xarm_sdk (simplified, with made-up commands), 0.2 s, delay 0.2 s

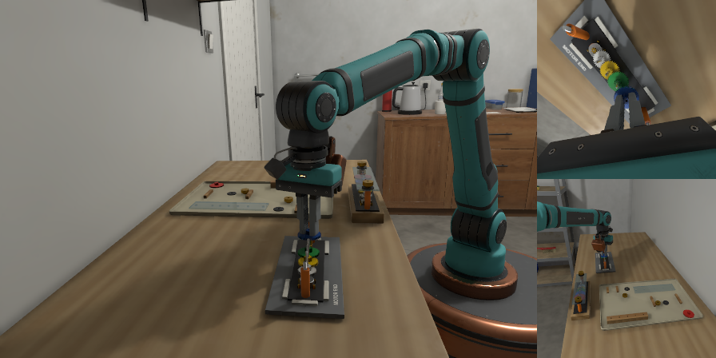R 731 428 878, 0 0 -100, 78 -63 0, 10. Camera 871 1058 1160, -10 -96 -27, -99 12 -5
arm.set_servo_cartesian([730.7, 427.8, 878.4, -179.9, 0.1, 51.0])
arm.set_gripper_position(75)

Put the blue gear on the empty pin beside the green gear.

arm.set_servo_cartesian([730.5, 427.5, 865.8, -179.9, 0.1, 51.0])
arm.set_gripper_position(0)
